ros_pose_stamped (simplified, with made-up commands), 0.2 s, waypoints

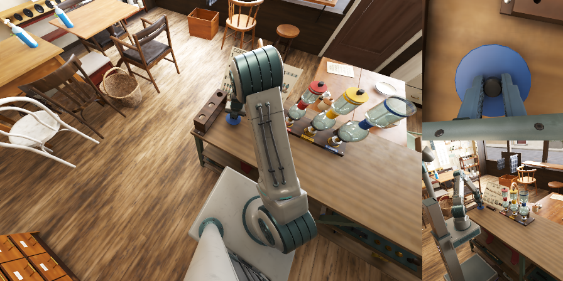R 493 333 817, 17 5 -98, 26 -96 0, 21. Base. Camera -23 183 1521, 39 23 -89, 52 -86 0
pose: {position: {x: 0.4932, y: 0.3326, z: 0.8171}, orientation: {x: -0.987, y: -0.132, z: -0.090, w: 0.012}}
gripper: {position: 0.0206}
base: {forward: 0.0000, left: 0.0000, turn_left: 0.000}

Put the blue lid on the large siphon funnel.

pose: {position: {x: 0.4916, y: 0.2966, z: 0.9071}, orientation: {x: -0.987, y: -0.132, z: -0.089, w: 0.012}}
gripper: {position: 0.0008}
